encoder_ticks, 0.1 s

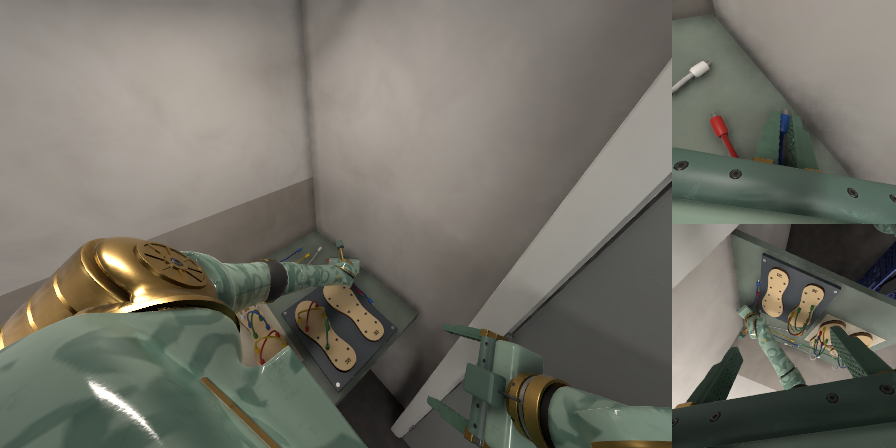R joints 75 32 -90 134 71 -68 7, 310 37 305, 18 63 -76, -83 -32 -46, 100. L joints 33 31 -52 45 -8 -47 -64, 552 484 14, 62 54 -57, 66 -75 0, 11. Torso joints 461. Base. Head 46 39. Camera 91 61 706, 54 56 -63, 72 -70 0
2904,2409,1022,3571,2855,1273,2126,100,2419,2399,1455,2565,1952,1508,1315,11,461,0,0,2048,2569,2492

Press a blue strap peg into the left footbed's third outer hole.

2904,2409,1022,3573,2854,1272,2128,100,2385,2463,1484,2707,2031,1436,1275,0,462,0,0,2048,2568,2492
